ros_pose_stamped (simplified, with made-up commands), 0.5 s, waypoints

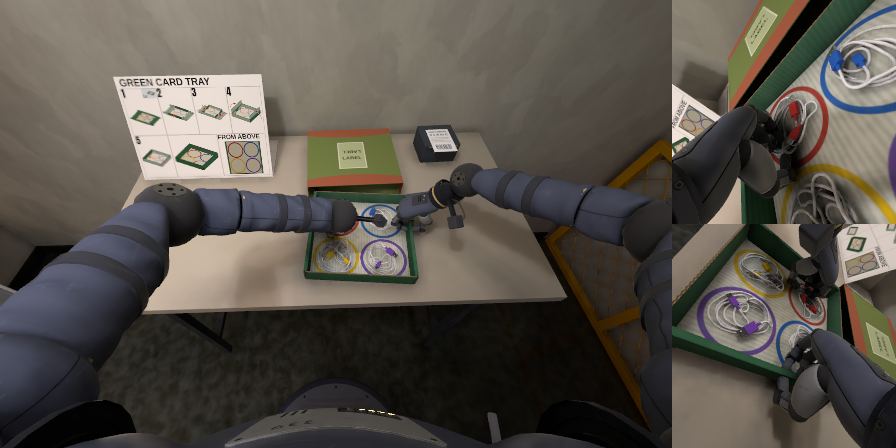R 558 -202 823, -2 -10 -99, 25 96 -10, 2, tips 17 34 106, 19 56 108, 7 45 63, -10 43 56, -22 42 51. L 583 20 800, 0 21 -98, -100 -3 0, 7, tips 17 -32 106, 18 -64 108, 6 -43 74, -10 -40 65, -22 -40 58. Base. Head 0 54. Camera 123 0 1461, 58 0 -81, 0 -100 0
right_pose: {position: {x: 0.5577, y: -0.2020, z: 0.8227}, orientation: {x: -0.125, y: -0.991, z: 0.051, w: 0.006}}
right_gripper: {position: 0.0018}
right_thumb: {thumb_x: 0.0169, thumb_y: 0.0340, thumb_z: 0.1062}
right_index: {index_x: 0.0185, index_y: 0.0561, index_z: 0.1078}
right_middle: {middle_x: 0.0067, middle_y: 0.0453, middle_z: 0.0627}
right_ring: {ring_x: -0.0100, ring_y: 0.0431, ring_z: 0.0558}
right_little: {little_x: -0.0220, little_y: 0.0418, little_z: 0.0506}
left_pose: {position: {x: 0.5827, y: 0.0199, z: 0.8004}, orientation: {x: -0.713, y: 0.693, z: 0.074, w: 0.074}}
left_gripper: {position: 0.0070}
left_thumb: {thumb_x: 0.0172, thumb_y: -0.0315, thumb_z: 0.1062}
left_index: {index_x: 0.0180, index_y: -0.0637, index_z: 0.1077}
left_middle: {middle_x: 0.0065, middle_y: -0.0433, middle_z: 0.0737}
left_ring: {ring_x: -0.0096, ring_y: -0.0405, ring_z: 0.0648}
left_little: {little_x: -0.0217, little_y: -0.0395, little_z: 0.0582}
base: {forward: 0.0000, left: 0.0000, turn_left: 0.000}
head: {pan: 0.000, tilt: 0.948}

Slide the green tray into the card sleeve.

right_pose: {position: {x: 0.5579, y: -0.2023, z: 0.8216}, orientation: {x: -0.125, y: -0.991, z: 0.052, w: 0.007}}
right_gripper: {position: 0.0000}
right_thumb: {thumb_x: 0.0170, thumb_y: 0.0387, thumb_z: 0.1035}
right_index: {index_x: 0.0198, index_y: 0.0491, index_z: 0.1039}
right_middle: {middle_x: 0.0067, middle_y: 0.0445, middle_z: 0.0634}
right_ring: {ring_x: -0.0101, ring_y: 0.0433, ring_z: 0.0557}
right_little: {little_x: -0.0216, little_y: 0.0418, little_z: 0.0505}
left_pose: {position: {x: 0.5827, y: 0.0221, z: 0.8204}, orientation: {x: -0.713, y: 0.693, z: 0.075, w: 0.073}}
left_gripper: {position: 0.0143}
left_thumb: {thumb_x: 0.0172, thumb_y: -0.0264, thumb_z: 0.1062}
left_index: {index_x: 0.0170, index_y: -0.0679, index_z: 0.1077}
left_middle: {middle_x: 0.0065, middle_y: -0.0434, middle_z: 0.0741}
left_ring: {ring_x: -0.0096, ring_y: -0.0405, ring_z: 0.0661}
left_little: {little_x: -0.0217, little_y: -0.0396, little_z: 0.0597}
